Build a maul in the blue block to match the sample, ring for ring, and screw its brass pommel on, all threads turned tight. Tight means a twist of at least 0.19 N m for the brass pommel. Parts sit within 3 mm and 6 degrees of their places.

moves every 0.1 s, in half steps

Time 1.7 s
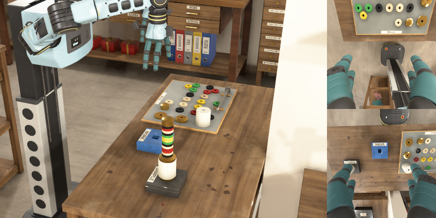C528 R497653626500600500534500594112t519434631i519566631m481566631r481434631e423612611 L490669737500600500466500406112t519566631i519434631m481434631r481566631e476628811

R497500501 L497498501t500499500i500501500m500501500r500499500
R485500494 L497492501t500488500i500512500m500512500r500488500
R465500485 L497484501
R435498472 L496482500t500489500i500511500m500511500r500489500
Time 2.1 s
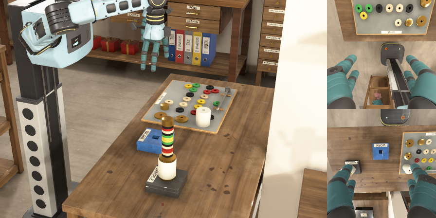C528 R494653625500600500534500594112t519434631i519566631m481566631r481434631e421612610 L490668737500600500466500406095t519555631i519444631m481444631r481556631e476628811

R408498459 Lt500489500i500511500m500511500r500489500
R388498450 Lt500489500i500511500m500511500r500489500
R379498446 Lt500489500i500511500m500511500r500489500
R377498445 L498498499t500489500i500511500m500511500r500489500
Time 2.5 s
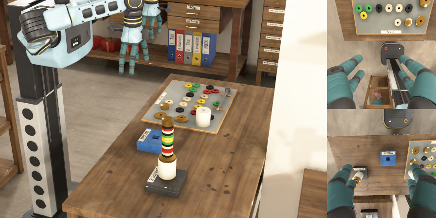C528 R478653618501600500534500594112t519434631i519566631m481566631r481434631e404614599 L490667737500600500466500406073t519544631i519455631m481455631r481546631e476627810

R377498445 Lt500489500i500511500m500511500r500489500
R377498445 Lt500489500i500511500m500511500r500489500
R377498445 Lt500488500i500512500m500512500r500488500
R391500453 Lt500489500i500512500m500512500r500488500
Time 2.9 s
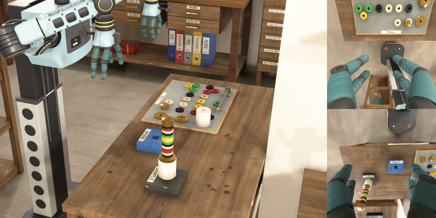C528 R456653608502600500534499594112t519434631i519566631m481566631r481434631e385624592 L490667737500600500466500406047t519530632i519467632m481467632r481533632e476627810

R413500464 Lt500494500i500511500m500511500r500489500
R431500472 Lt500496499i500506499m500506499r500494499
R442498473e456522500 Lt500495499i500505499m500505499r500495499
R445498475e453510505 Lt500499500i500502500m500502500r500498500
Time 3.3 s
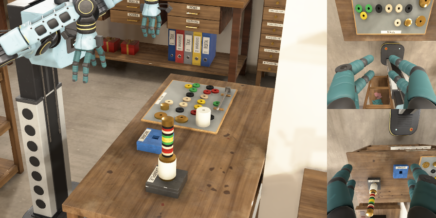C528 R441653602501600500534499594112t519434631i519566631m481566631r481434631e374632590 L490667737500600500466500406028t519521631i519477631m481477631r481523631e476627810

R457498482e459502507 Li500501500m500501500r500499500
R473498491 Lt500501500
hold
hold
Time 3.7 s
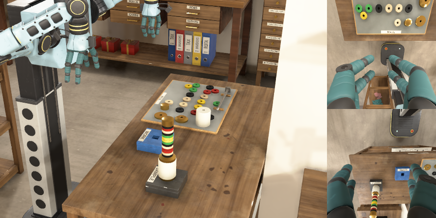C528 R437653600500600500534499594112t519434631i519566631m481566631r481434631e369633591 L490667737500600500466500406028t519522631i519478631m481478631r481522631e476627810

hold
hold
hold
hold
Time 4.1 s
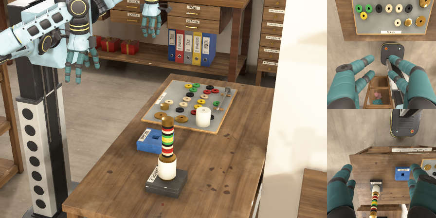C528 R437653600500600500534500594112t519434631i519566631m481566631r481434631e369633591 L490667737500600500466500406028t519522631i519478631m481478631r481522631e476627810

hold
hold
R498498503 L498500503
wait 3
R498498503 L499498502
R499490502e500488500 L499490502e500490500
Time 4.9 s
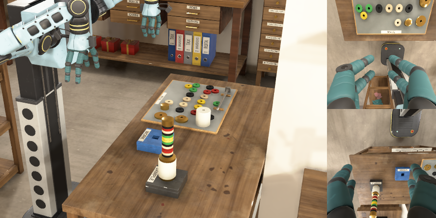C528 R437653600500600500534500594112t519434631i519566631m481566631r481434631e369633591 L490667737500600500466500406028t519522631i519478631m481478631r481522631e476627810

R499476502e500474500 L499476502e500474500
R497458501e500458500 L496458502e500458500
R496444502e502446501 L496444502e501448498
R496434502e502438501 L496436502e501444498
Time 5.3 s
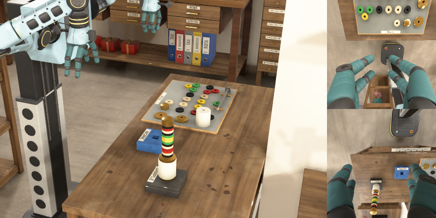C528 R437647600500600500534500594112t519434631i519566631m481566631r481434631e369627591 L490660737500600500466500406028t519522631i519478631m481478631r481522631e476621810

R498436503e502438501 L499436502e501444498
R499440502e502442501 L499440502e501446498
R499448502e502448501 L499448502e501450498
R499452502e500452500 L497454501e501452498
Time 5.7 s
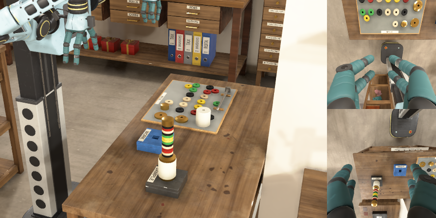C528 R437636600500600500534500594112t519434631i519566631m481566631r481434631e370616592 L490650737500600500466500406028t519522631i519478631m481478631r481522631e476612810

R498454503e500452500 L497454501e500452500
R496454502e500452500 L496454502e500452500
R496458502e498454499 L498456503e500454500
R497466501e498462499 L498468503e502460501
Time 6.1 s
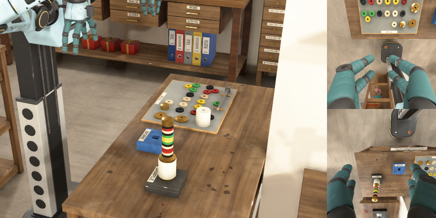C528 R437628600500600500534500594112t519434631i519566631m481566631r481434631e370608592 L490642737500600500466500406028t519522631i519478631m481478631r481522631e476603810

L499482502
hold
hold
hold
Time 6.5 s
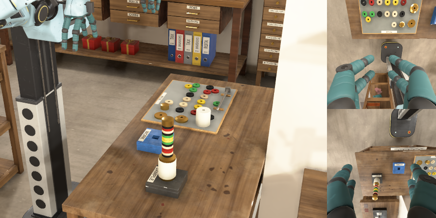C528 R437626600500600500534500594112t519434631i519566631m481566631r481434631e369605591 L490640737500600500466500406028t519522631i519478631m481478631r481522631e476600810

hold
hold
B504499495
B515495481
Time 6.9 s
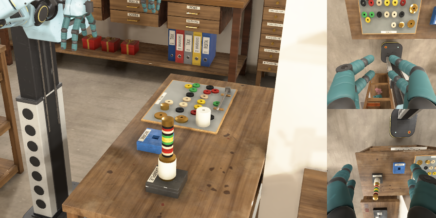C528 R436625600500600500534500594112t519434631i519566631m481566631r481434631e369605591 L490640736500600500466500406028t519522631i519478631m481478631r481522631e477600810

B528489465
B537485453
B540484448
B537486451
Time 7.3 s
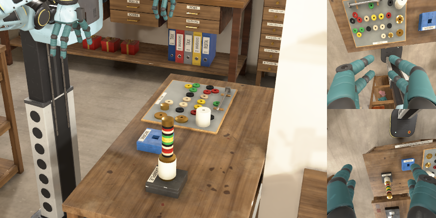C528 R433626582500600500548500588112t519434631i519566631m481566631r481434631e365605584 L505640709500600500452500412028t519522631i519478631m481478631r481522631e498600788

B529489463
B515494481
hold
hold
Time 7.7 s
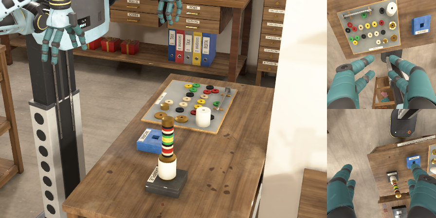C528 R429626576500600500552499585112t519434631i519566631m481566631r481434631e361606581 L508639700500600500448500414028t519522631i519478631m481478631r481522631e509600775

hold
hold
hold
hold
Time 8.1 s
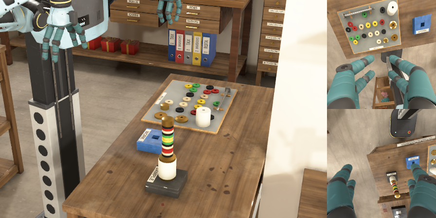C528 R430625577500600500552500585112t519434631i519566631m481566631r481434631e362605581 L508640700500600500448500414028t519522631i519478631m481478631r481522631e509600775

R497500501
hold
hold
hold
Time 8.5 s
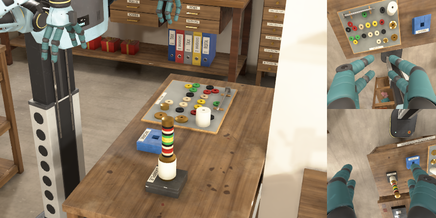C528 R429625577500600500552500586112t519434631i519566631m481566631r481434631e361606581 L508639700500600500448500414028t519522631i519478631m481478631r481522631e509600775

hold
hold
L498500499499500502500
L490504497498496508500
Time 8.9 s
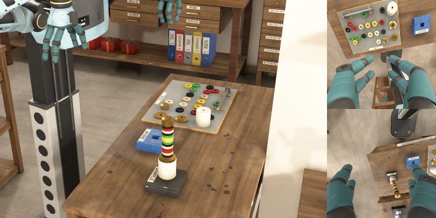C528 R430626576500600500552500585112t519434631i519566631m481566631r481434631e362605581 L508640700499600500448499414028t519522631i519478631m481478631r481522631e509600775

L481510489493490519500
L472518477488482532500
L464524463485474547500
L457524450483464562500e514536492
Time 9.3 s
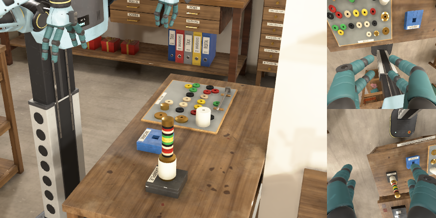C528 R429626576500600500552500585112t519434631i519566631m481566631r481434631e362605581 L503643695479597492460484410028t519522631i519478631m481478631r481522631e510602774

L454520436481452577500e516548493
L458512425480438590500e514558496
L470504416484424604500e511564497
L496496407490412617500e507566500
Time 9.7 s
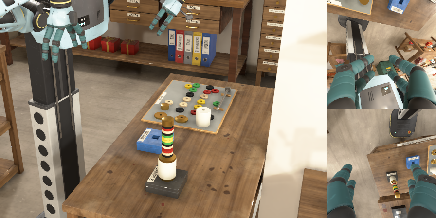C528 R430626576500600500552500586112t519434631i519566631m481566631r481434631e361605581 L495644680438571468511468406028t519522631i519478631m481478631r481522631e513611773

Re502496501 L534496402498398628500e503576502
L584508403508386638500e497582505
L636538417518376649500e490588510
L685586443527368658500e482586515
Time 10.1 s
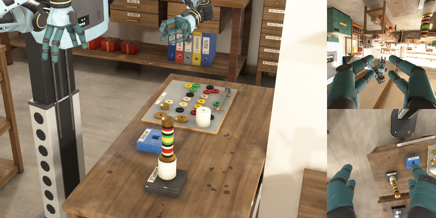C528 R430626576500600500552500585112t519434631i519566631m481566631r481434631e361605581 L506644664433524430573506432028t519522631i519478631m481478631r481522631e513625773

L732648481533356667500e472590521
L764704527537344672500
L765720565539342656500
L734692582536352629500
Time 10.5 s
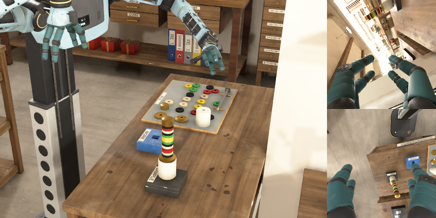C528 R430626577500600500552500585112t519434631i519566631m481566631r481434631e361605581 L557678664512513402539590517028t519522631i519478631m481478631r481522631e509639775

L689636576534368601500
L644586562532386581500
L602550552534402570500e511512469
L563528543533418567500e517504462
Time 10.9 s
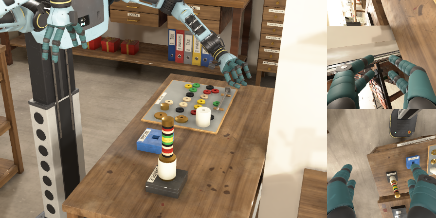C528 R430626576500600500552500585112t519434631i519566631m481566631r481434631e361605581 L582694674553544428480590539028t519522631i519478631m481478631r481522631e509642771

L524520542533430567500e517502462
L495514541531440566500e518496460
L472508541532448565500e517494462
L459502548534456561500e515492465
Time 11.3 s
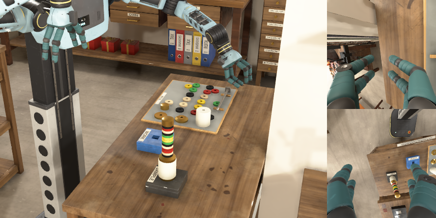C528 R430626576500600500552500585112t519434631i519566631m481566631r481434631e361605581 L583698683549580464429560536028t519522631i519478631m481478631r481522631e512642765

L453496558535466559500e514488471
L454492573534476557500e512486479
L463490589534484554500e507488488
L472488604530490547500
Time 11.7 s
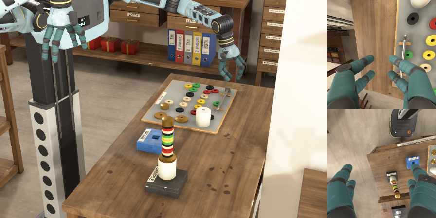C528 R430626576500600500552500585112t519434631i519566631m481566631r481434631e361605581 L575698697523597488409526533028t519522631i519478631m481478631r481522631e514640763

L480488611525496544500
L485488602519498536500
L488490581513500530500
L492492553508502518500
